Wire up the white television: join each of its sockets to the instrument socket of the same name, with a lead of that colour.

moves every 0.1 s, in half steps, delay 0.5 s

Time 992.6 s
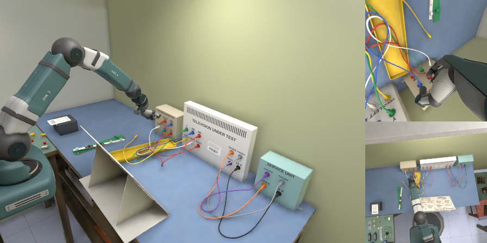C525 R469637540580558515451549572019t517523606i517570608m506543574e404538455

R450566532520510516500
R459572526519510515500
R461574523517508514500
R467568520514508511500
R472558516511506511500
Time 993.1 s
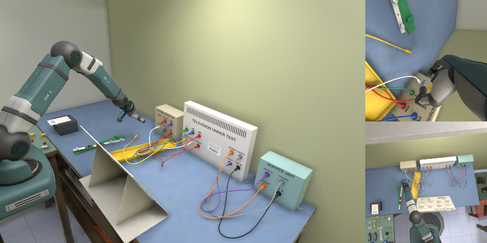C525 R448650552571568518457522588019t517523606i517570608m506543574e400544463

R483534509
hold
hold
hold
R506512499500502500500t500498500i500502500
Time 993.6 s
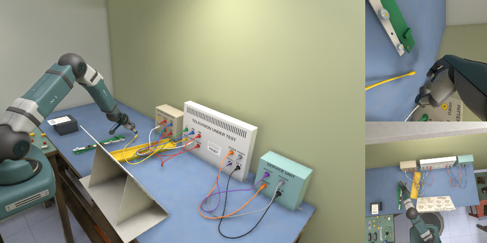C525 R438669559563574523464503593019t517523606i517570608m506543574e399557473

R512524497
R511528496
R507526498503502500500
R503522500
R502518501500500500500
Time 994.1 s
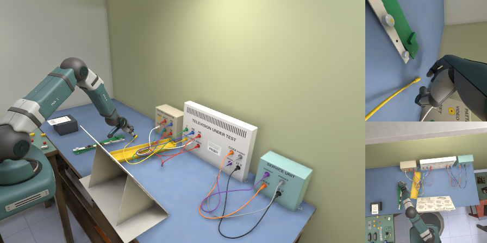C525 R437672560562575523464500593019t517523606i517571608m506543574e400558474

R500512500
hold
hold
R508498499500502500500t500505500i500495500
R517498498
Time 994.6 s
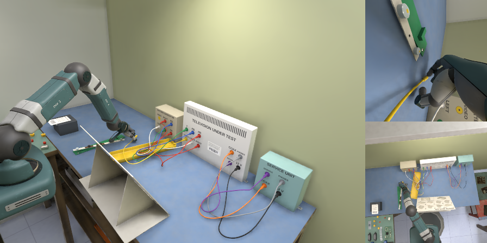C525 R439679559563574523466499594021t517522606i517572608m506543574e401564476

R521500499500504500500
R524500499500504500500t500499500i500499499
R524500496500504500500t500503499i501495498m500500498
R523500493500504500500t500507498i501492497m500500497
R525500491500504500500t500501501i500500501m500500501
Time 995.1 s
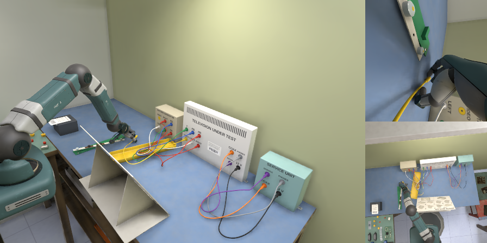C525 R440680559563575523466500594018t517524606i517570608m506543574e402564476

R523502490500504500500t500498501m500500502
R521502489500504500500
R523500487500504500500
R522500485500504500500i500501500
R520500485500504500500
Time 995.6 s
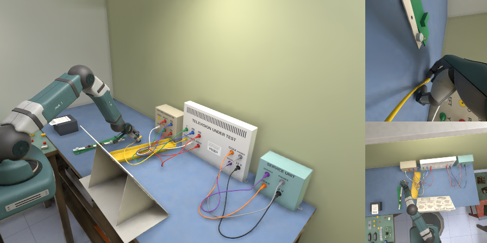C525 R446680558564575520470500595008t517530605i518563606m506543572e405565475

R517500485500504500500
R516500487
hold
R504500498
R503500500500500500500
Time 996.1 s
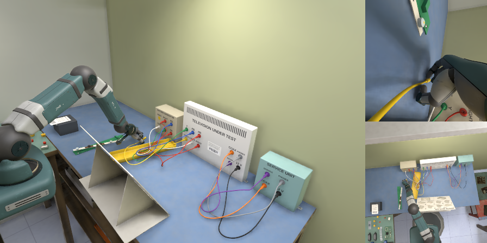C525 R452680555564575518474500596014t517527606i517567608m506543574e408565474

hold
R500500500
hold
R501500506
R503500510i499499500
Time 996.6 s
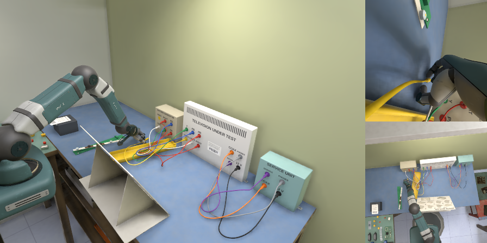C525 R455680552565574517475500597014t517527606i517567608m506543574e409565473

R506500512
R507500513
R509500512i500501500
R508500509i500501500
R505500507
